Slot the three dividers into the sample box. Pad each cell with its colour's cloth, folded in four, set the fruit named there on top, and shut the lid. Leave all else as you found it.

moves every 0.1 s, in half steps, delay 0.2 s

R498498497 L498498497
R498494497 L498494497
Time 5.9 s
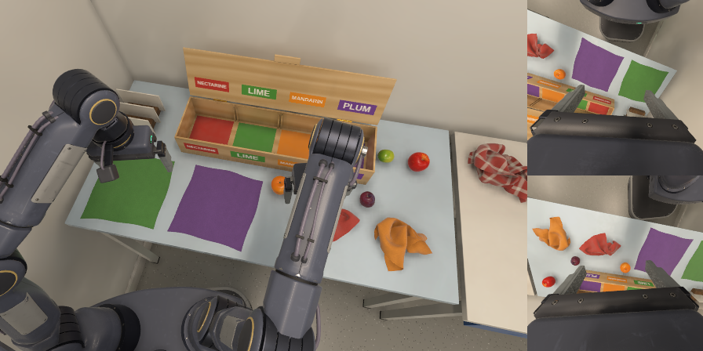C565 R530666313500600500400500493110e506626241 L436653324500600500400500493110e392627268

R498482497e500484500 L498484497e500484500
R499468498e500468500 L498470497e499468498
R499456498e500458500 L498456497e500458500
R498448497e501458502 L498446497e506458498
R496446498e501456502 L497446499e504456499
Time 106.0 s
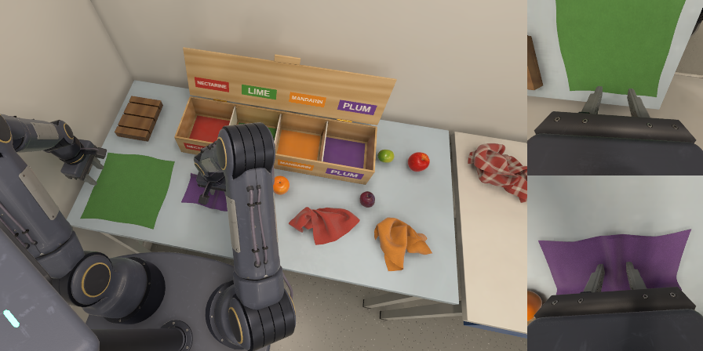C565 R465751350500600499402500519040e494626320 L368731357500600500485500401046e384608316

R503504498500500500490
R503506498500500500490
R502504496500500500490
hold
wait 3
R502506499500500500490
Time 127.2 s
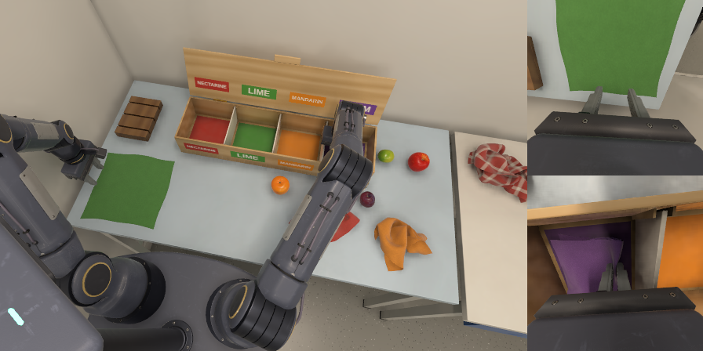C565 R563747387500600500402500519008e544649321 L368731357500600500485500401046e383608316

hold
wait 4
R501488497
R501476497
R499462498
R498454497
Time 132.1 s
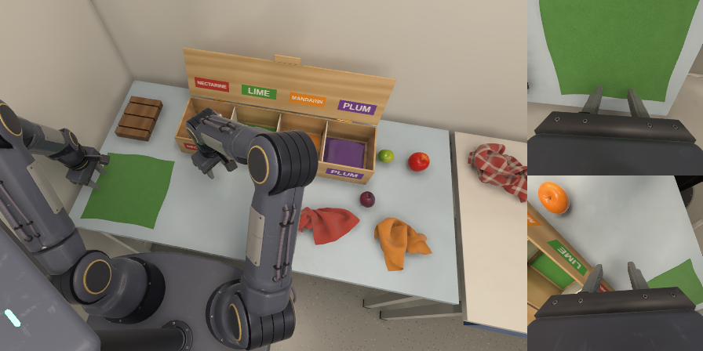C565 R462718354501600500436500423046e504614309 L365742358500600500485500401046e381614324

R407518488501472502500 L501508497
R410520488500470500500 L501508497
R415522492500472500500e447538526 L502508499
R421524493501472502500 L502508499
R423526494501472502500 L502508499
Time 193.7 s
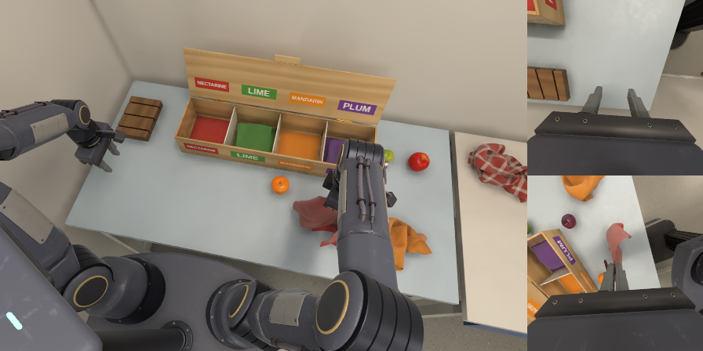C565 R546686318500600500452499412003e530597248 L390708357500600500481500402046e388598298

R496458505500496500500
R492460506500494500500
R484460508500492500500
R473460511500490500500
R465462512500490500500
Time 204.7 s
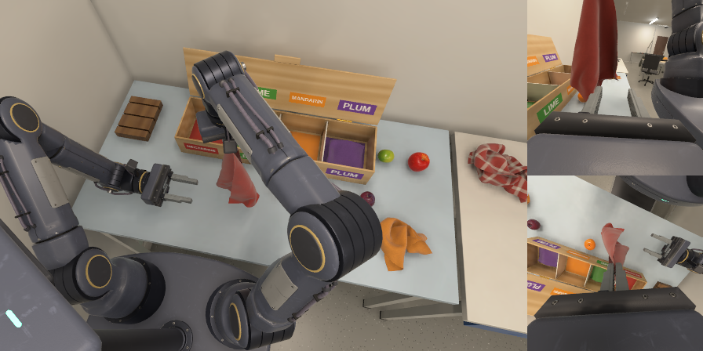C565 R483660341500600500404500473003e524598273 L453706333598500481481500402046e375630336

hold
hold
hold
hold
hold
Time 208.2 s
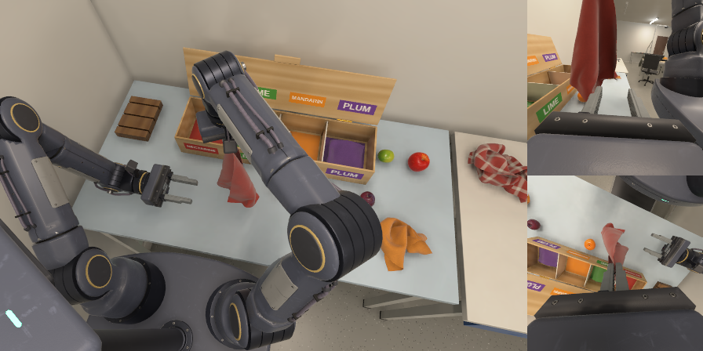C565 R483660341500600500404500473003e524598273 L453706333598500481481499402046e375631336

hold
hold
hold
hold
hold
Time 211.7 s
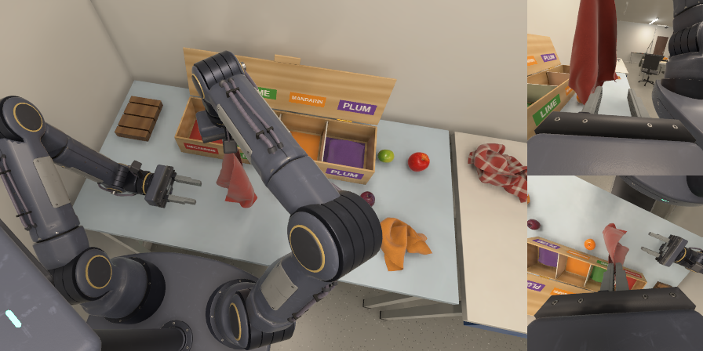C565 R483660341500600500404500473003e524598273 L458706332598500481481499402038e378631338

L543498488
L543500488
L543500488
L543498488
L543498488
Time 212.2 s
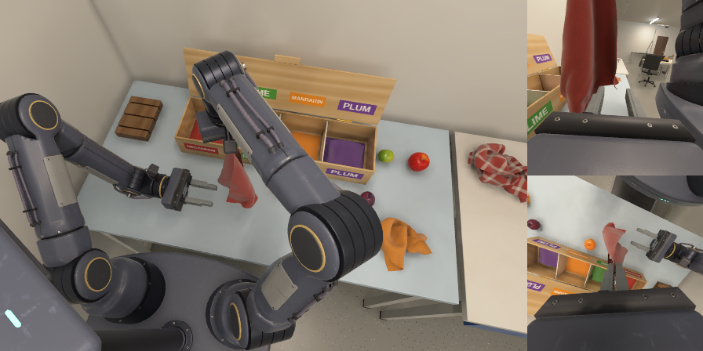C565 R483660341500600500404500473003e524598274 L470706329598500481481499402038e385633341

L541498489
L533498492
L524498493
L514500495
hold
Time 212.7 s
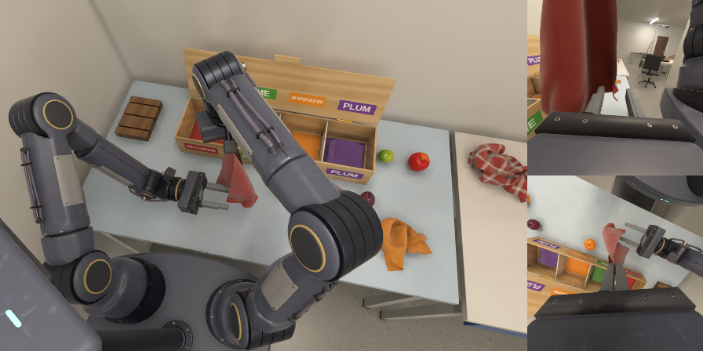C565 R483660341500600500404500473003e524598273 L480706327598500481481499402038e390635344

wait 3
L499498498
hold
L499498498
hold
hold
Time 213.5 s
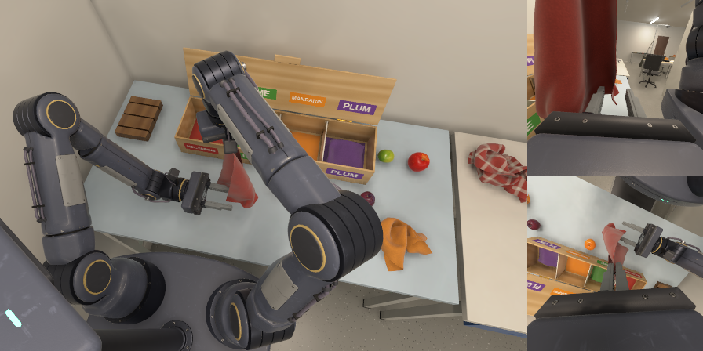C565 R483660341500600500404500473003e524598273 L481706327598500481481499402038e391635344

hold
hold
hold
hold
hold
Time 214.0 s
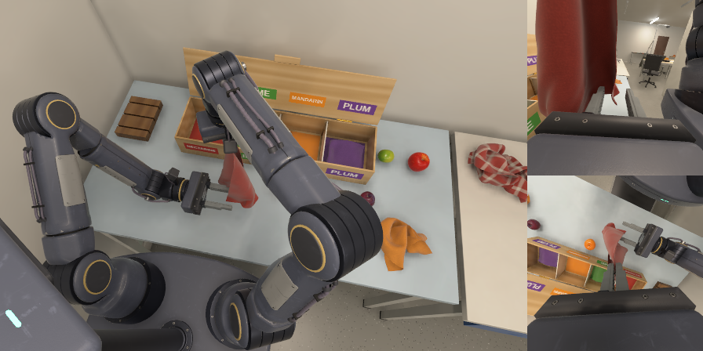C565 R483660341500600500404500473003e524598273 L481706327598500481481499402038e390635344

L499498498500502500462
hold
hold
hold
hold
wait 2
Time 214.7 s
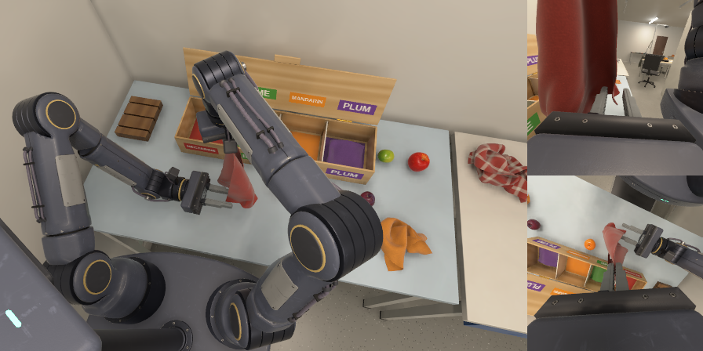C565 R483660341500600500404500473003e524598273 L481706327598500480480499402013e390635344

hold
hold
hold
hold
hold
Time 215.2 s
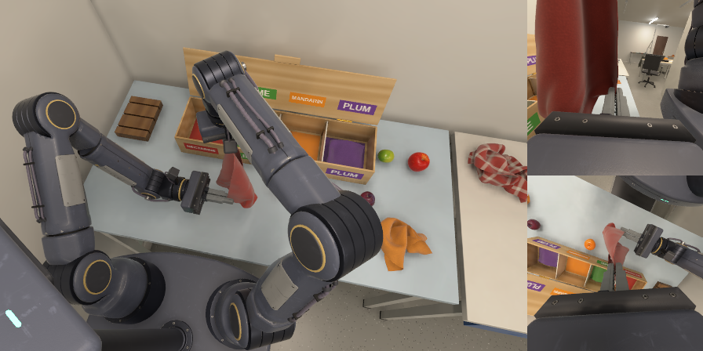C565 R483660341500600500404500473003e524598273 L481706327598500480480499402002e390635344

hold
hold
hold
R499500496501506502500 L494500499502500503500
R501502494499510503500 L489502498502500506500
R500504493497514502500 L483502497502500511500
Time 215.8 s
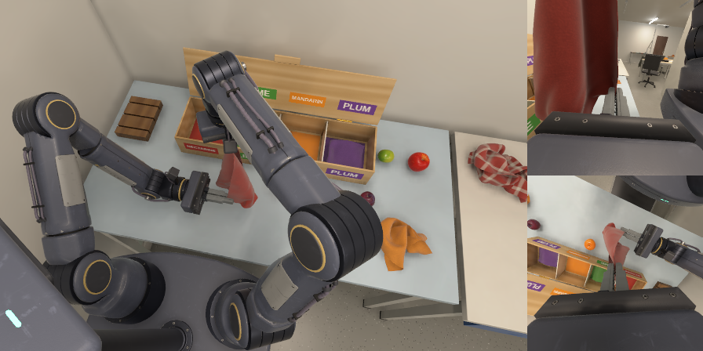C565 R483660341500600500403500474003e524598273 L481706327598500480480499402002e390634343

R500506493495518503500 L477502498503500512500
R500508490496522505500 L473500499503500515500
R500508490496524505500 L470500499504500517500
R500508490494528506500 L467500498503500519500
R500510490493530507500 L466500499505500521500
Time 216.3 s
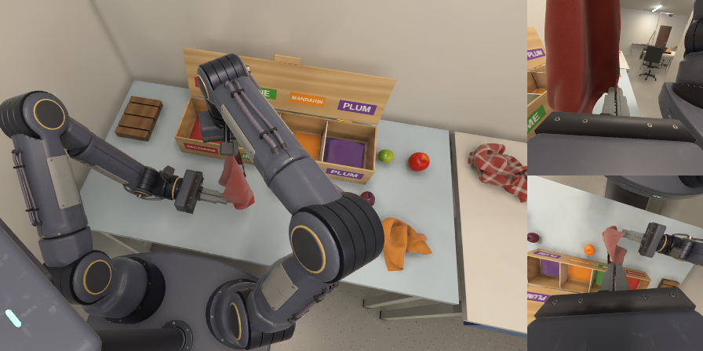C565 R483662339496600497401496490003e524598272 L475706327597512481481499402002e388626337

R502510489493532507500 L466498499505500521500
R501510487493532507500 L464496500506500523500
R501510487493532507500 L464494500504500524500
R501512487493532507500 L467494501504500524500
R502512489493532507500 L470492501506500523500
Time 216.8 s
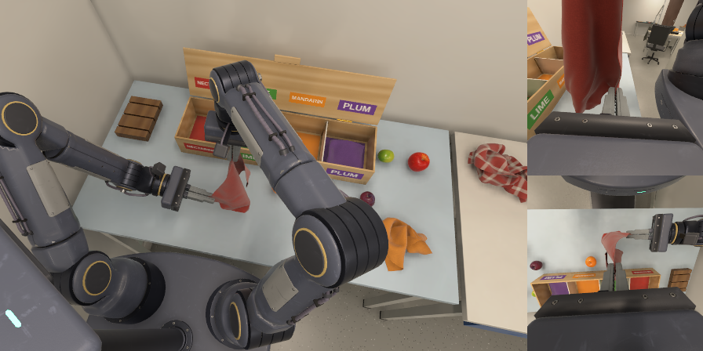C565 R483665337488599493402490519003e525597271 L466706328593531482481500402002e385613324

R502510489493532507500 L470490501505500521500
R501510487491532508500 L470490501503500522500
R501510487491532508500 L470490501504500524500
R501512487493532507500 L471488500506500523500
R501512487494534506500 L471486500506500523500
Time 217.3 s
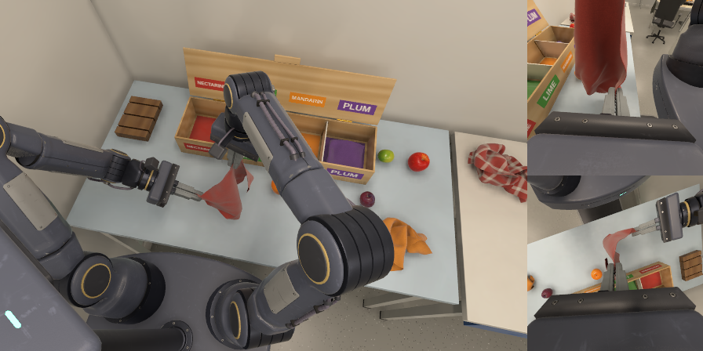C565 R484668334479597490413486548003e526597268 L457704328585551483481499402002e384604310

R499510488493534507500 L472486502504500524500
R500510490493532507500 L473486504504500524500
R502512489493532507500 L473484504506502523500
R501510487493532507500 L475482502505500521500
R501510487493532507500 L477480501503500522500
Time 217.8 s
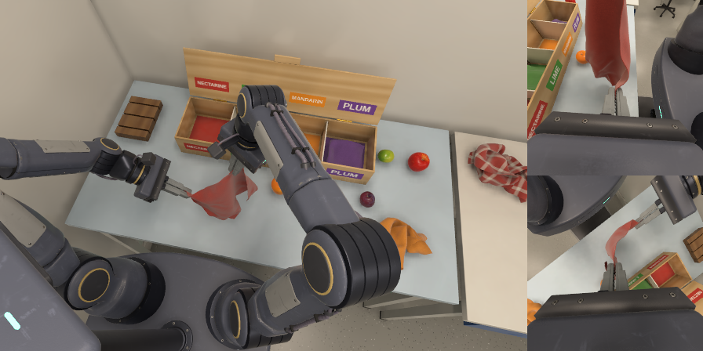C565 R484671332470595492432485572003e528597264 L450700329572568486481500402002e382598295

R501510487493532507500 L477480501504500524500
R502512489493532507500 L479480502504500524500
R500512490493532507500 L479480502505500521500
R500510490493532507500 L479478502505500521500
R501510487493532507500 L481478501504500524500
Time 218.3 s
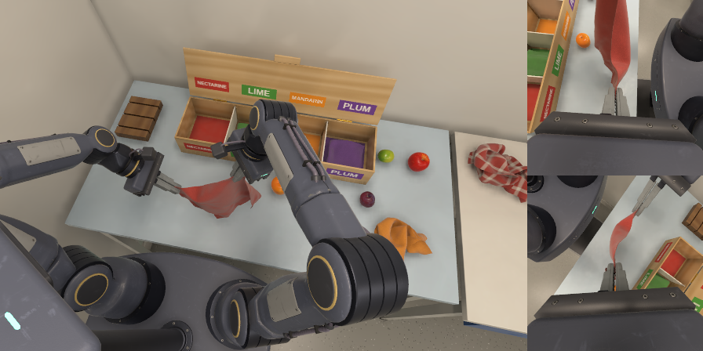C565 R485675329462592495458487590003e529597260 L444695330556582489481500402002e379597285

R501512487493532507500 L482476502504500524500
R501510487493532507500 L483474504506500523500
R501510487493532507500 L483474504505500521500
R501510487494532506500 L485474503505500521500
R500510490494528506500 L488476501503500519500
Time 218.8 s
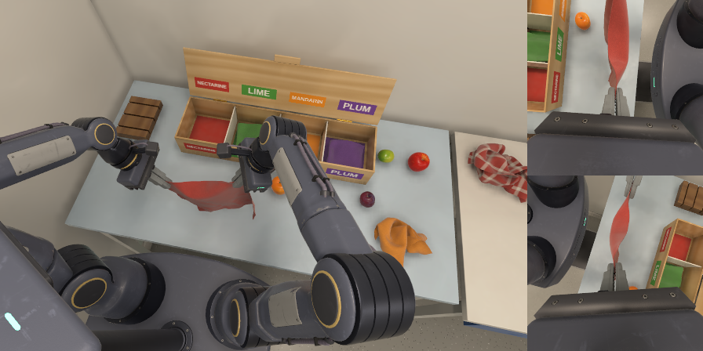C565 R485678326455589501488492599003e529597254 L439689332538592493481500402002e377597280

R500508490494526506500 L491476501503500519500
R502506492496522505500 L494478502502500518500
R500506493495518503500 L494482502503500515500
R500504493495516503500 L496484501502500511500
R498504494497512502500 L496488498501500509500
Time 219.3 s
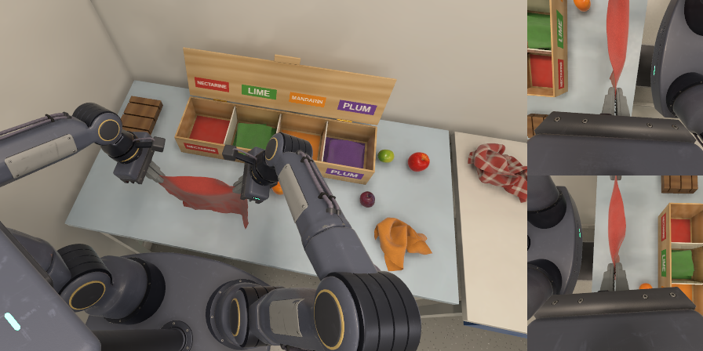C565 R485680324452587508512497599003e530597250 L436683333521598496482500402002e377596280

R499502496 L499492498
R501500497500502500500
hold
hold
hold
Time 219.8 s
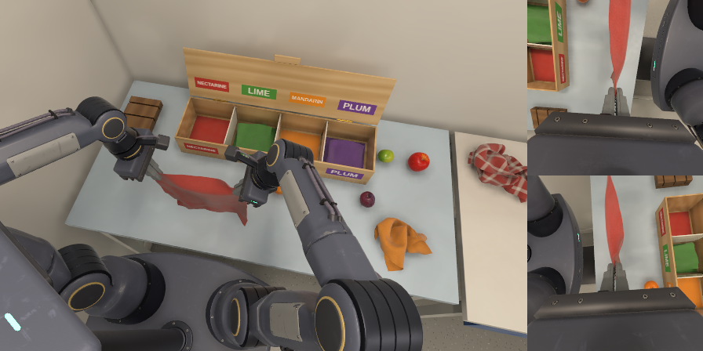C565 R485681323451587510519499598003e530597248 L436681333516599497482500402002e377596280

hold
hold
R496500498
hold
hold
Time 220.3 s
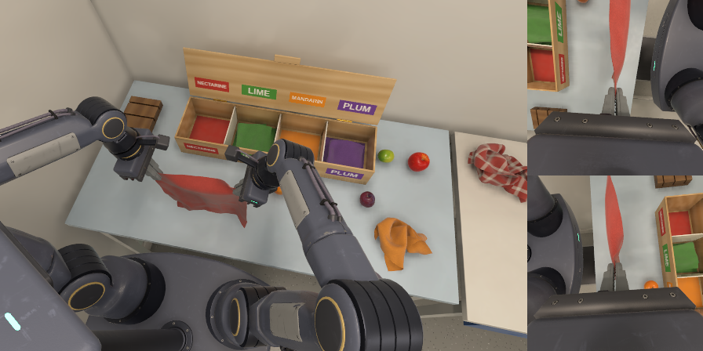C565 R485681323451587510519499598003e530597248 L436681333517599497482500402002e377596280

hold
hold
hold
hold
hold
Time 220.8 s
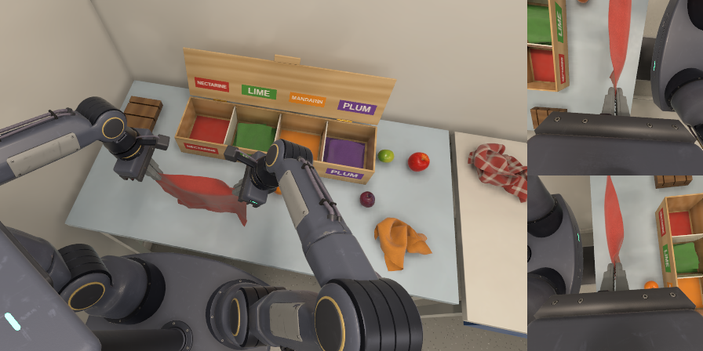C565 R485681323451587510519499598003e530597249 L436681333517599497482500402002e377596280

hold
hold
hold
hold
R500498507 L496500505
R498498516 L494500516
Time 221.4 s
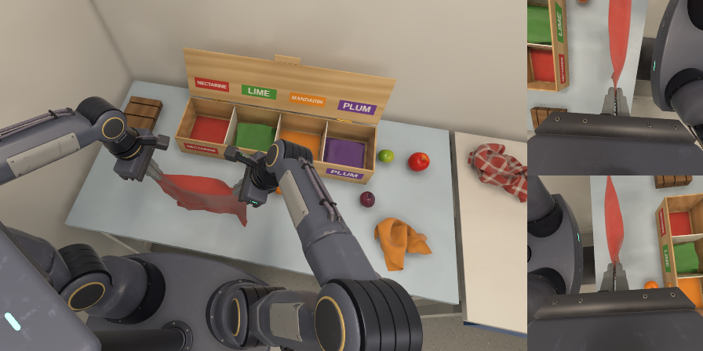C565 R485681323451587510519499598003e530597249 L436681333517599497482500402002e377596280

R496500527 L492500527
R495500535 L489500534500502500500
R494500541 L488502539
R495500542 L490502543502500499500
R496502541 L492502542
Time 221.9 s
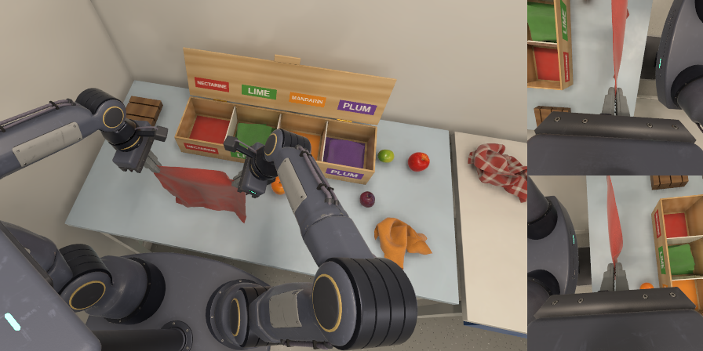C565 R484681331451587510519500598003e529597257 L433681341517599496481499402002e380596284

R496502541 L494502541
R498502543 L495502542
R499502542 L495504542
R501504540 L496504541
R500506543 L498506543
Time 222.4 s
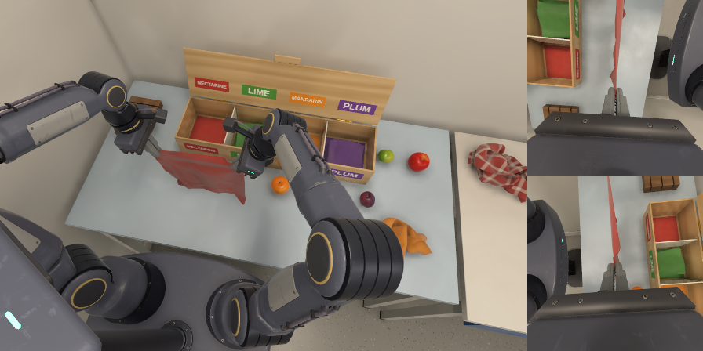C565 R483682343451587510519500598003e528598268 L432682353517598497481500402002e385596291

R500508543 L498508543
R501508540 L499508542
R501508540500502500500 L500508543
R503508539e504518541 L502508542
R504510538e504518538 L503510539
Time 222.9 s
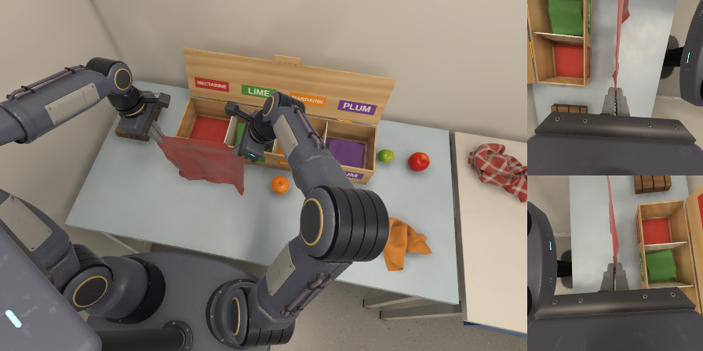C565 R483685355451587510519500598003e527601280 L432685365517598497481500402002e390598301

R505508535 L502510535
R502506528 L502506528
R501506519 L502504521
R501502509 L501502509
hold
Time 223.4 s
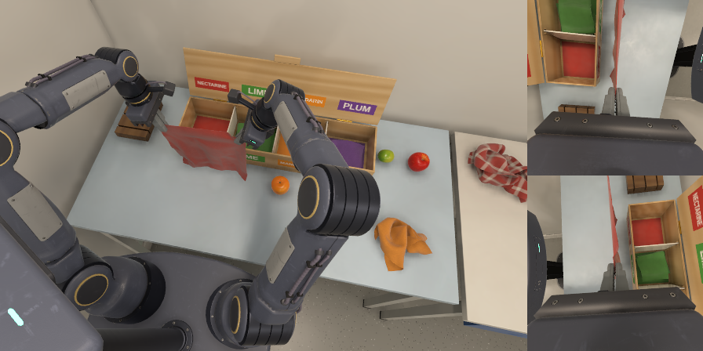C565 R484687364451587510520500598003e527604288 L433687374517598497481500402002e394601308

hold
hold
L499498498500502500500
hold
R499502496 L499502498
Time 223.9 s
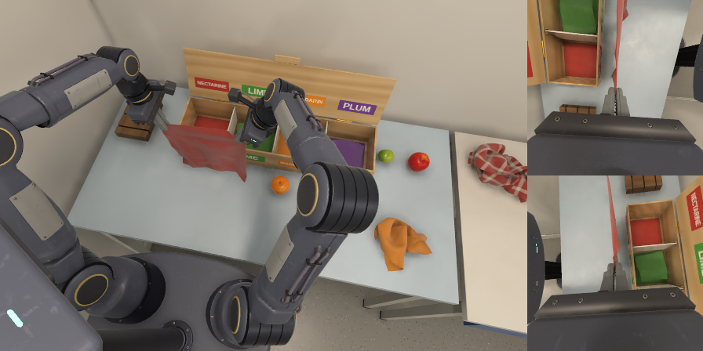C565 R484687365451587510520500598003e527604288 L433687374517598497480500402002e394601308

R498506494 L499506496
R499510491 L499512491
R498516487500498500500 L497516488
R497518485 L494518485
R496520483 L495520482
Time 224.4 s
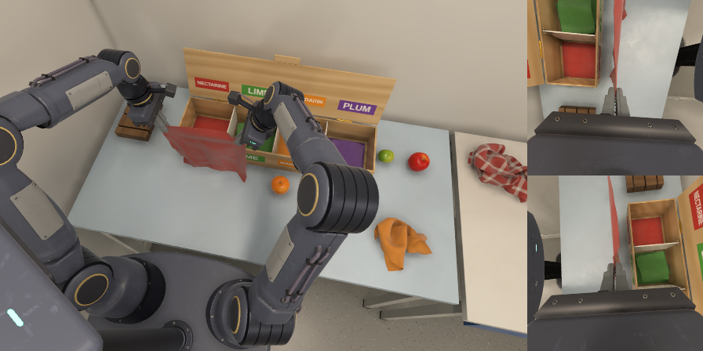C565 R484690363451587510519500598003e527604288 L432690373517598497480500402002e394601308

R495520479 L495520479
R495520475 L494518477
R496516473 L495516475
R495514472 L494516470
R495514472 L494514470
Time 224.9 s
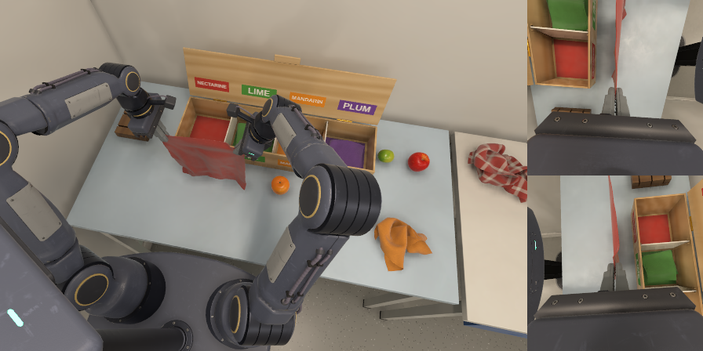C565 R482695358451587510519500598003e528604287 L431695368517598497480500402002e393601307

R494514470 L493514471
R494514470 L493514471
R494512470 L494512470
R497512471 L494512470
R496512469 L494512470
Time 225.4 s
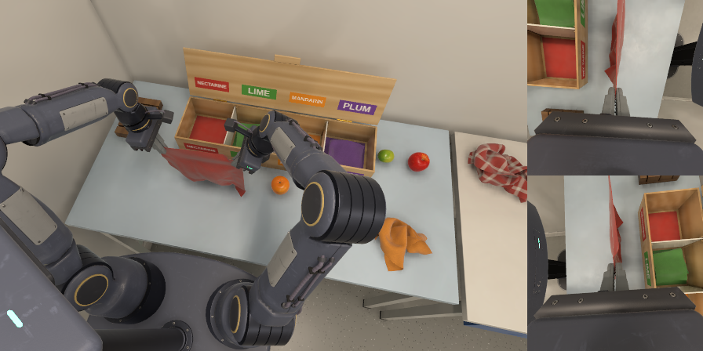C565 R481699351451587510519500598003e528603284 L430699361517598497480500402002e391600304

R494512470 L494512470
R494512470 L493510471
R494512470 L493512471
R495512472 L493514471
R495514472 L494514473
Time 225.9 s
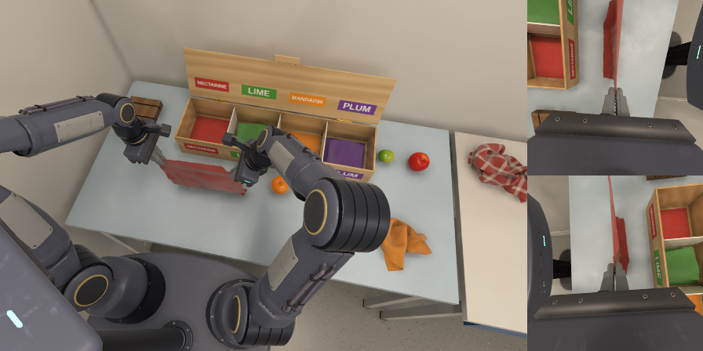C565 R479703343451587510519500598003e529602281 L428703353517598497480500402002e388598299

R496516473 L495514475
R496518473 L495516475
R498518475 L495518475
R496518476 L495520475
R496520476 L495520475
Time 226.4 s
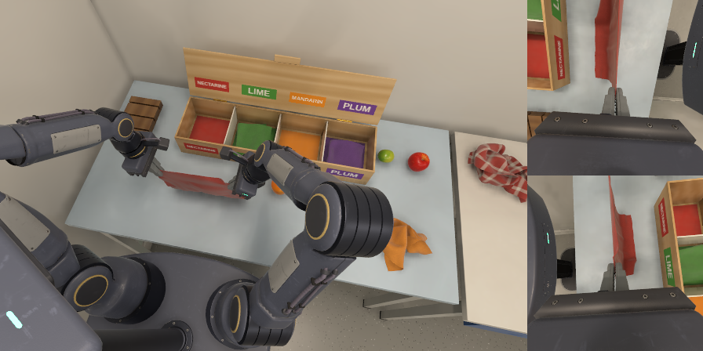C565 R478708337451587510519500598003e529602280 L427708347517598497480500402002e387598298

R496522476 L494520477
R495522475 L494520477
R496520476 L494522477
R497520478 L494522477
R498522475 L496522476
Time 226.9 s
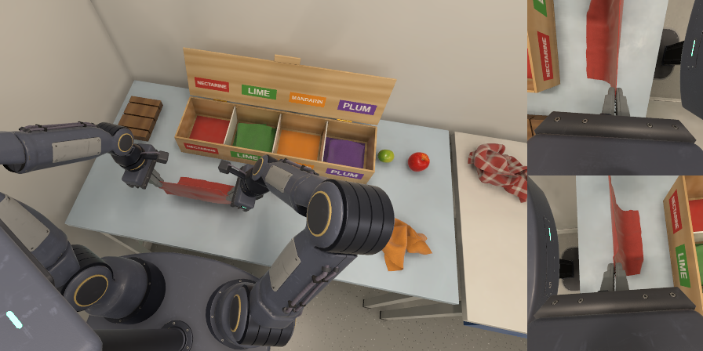C565 R477713331451587510519500598003e530602281 L426713341517598497480500402002e387598298

R496520476 L496520476
R496520476 L493520476
R496520476 L494520477
R496522476 L494520477
R496522476 L496520476
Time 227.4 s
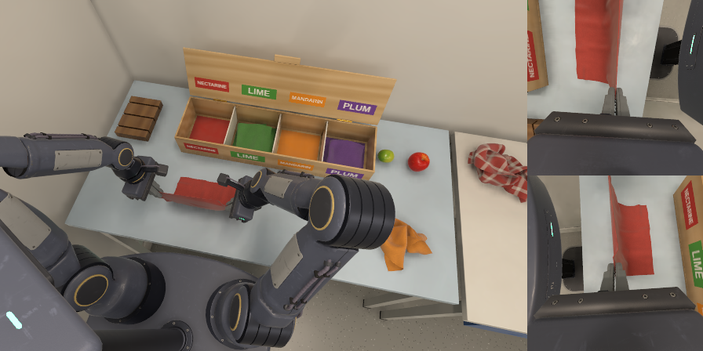C565 R476719325451587510519500598003e531604284 L425719335517598497480500402002e388598299

R497520478 L496520476
R496520476 L494522477
R497520478 L494520477
R498518479 L495516482
R499514484 L496514483
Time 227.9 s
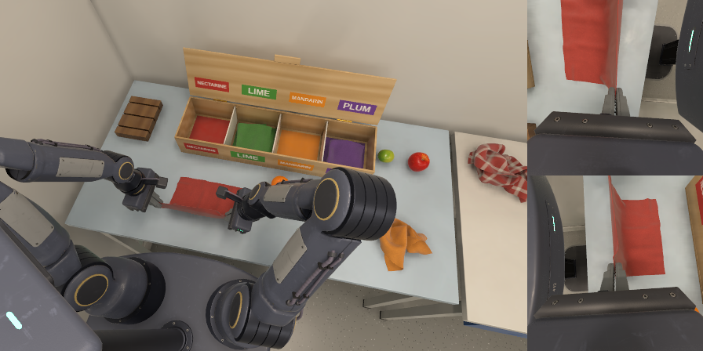C565 R475725319451587510519500598003e534607288 L424725329517598497480500402002e389599302

R498510487 L497512488
R499506491 L499508491
R499502496 L499502496
hold
hold
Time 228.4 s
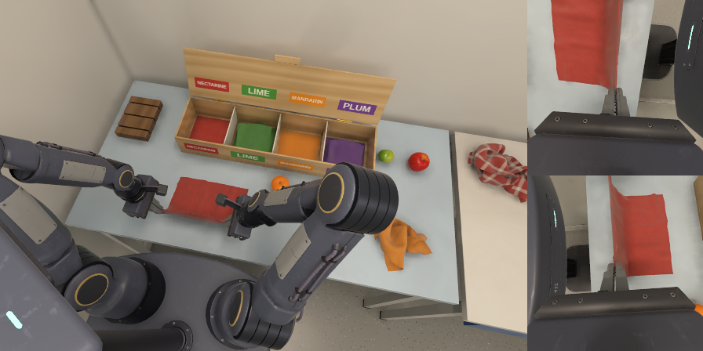C565 R475728317451587510519500598003e536609290 L423728327517598497480500402002e390600304

R501498502499500498500 L499498503
R503498508498500497500 L501498509498500501500
R506500515495500496500 L505498514
R508500519494500494500 L507500517497498502500
R507500522494500492500 L507500522496498501500
R507498524493500490500 L508498526496500501500
